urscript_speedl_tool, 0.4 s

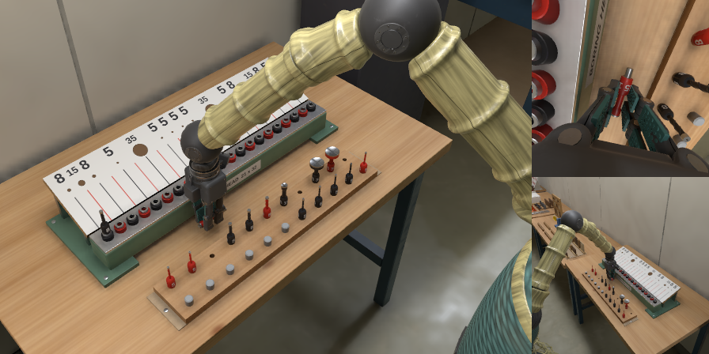R -126 998 880, 0 100 1, 69 1 -72, 16. Base. Camera 1043, 0 70 71, 100 0 0

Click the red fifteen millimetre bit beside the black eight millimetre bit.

speedl(in_tool([-0.052, -0.024, -0.103, 0.18, -0.56, 0.21]), a=5)
rq_move(254)
set_base([0.000, 0.000, 0.000])
